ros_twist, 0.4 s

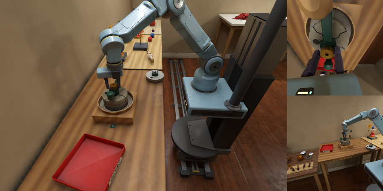R 552 287 162, 1 0 -100, -96 -27 -1, 40. Base. Camera 382 834 557, 7 -77 -64, -100 -8 -2

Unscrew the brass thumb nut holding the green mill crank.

twist: {linear: {x: 0.006, y: 0.036, z: 0.000}, angular: {x: 0.01, y: 0.02, z: -2.02}}
gripper: {position: 0.040}
cmd_vel: {linear: {x: 0.000, y: 0.000}, angular: {z: 0.000}}
